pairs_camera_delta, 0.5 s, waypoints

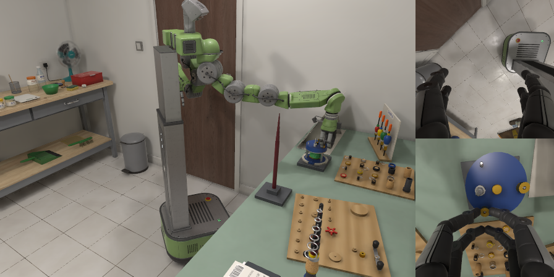R 607 36 1563, 2 91 42, 61 -34 72, 13, tips 19 -14 146, 18 15 146, -18 6 143, -18 -7 143. L -218 -273 2305, 2 91 41, 29 39 -87, 126, tips 18 74 147, 18 -74 147, -18 -74 147, -18 74 147. Base. Camera 820, -3 -91 -41

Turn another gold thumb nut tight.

R: position x=-15 y=+3 z=-7 rotation rx=+1.5 ry=+50.5 rz=+22.9 grip=-12 thumb thumb_x=+0 thumb_y=+4 thumb_z=-1 index index_x=+0 index_y=-7 index_z=-2 middle middle_x=+0 middle_y=-2 middle_z=-1 ring ring_x=+0 ring_y=+2 ring_z=-1 | L: position x=+0 y=+0 z=+0 rotation rx=+0.0 ry=+0.0 rz=-0.1 | base forward=+0 left=+0 turn_left=+0.0
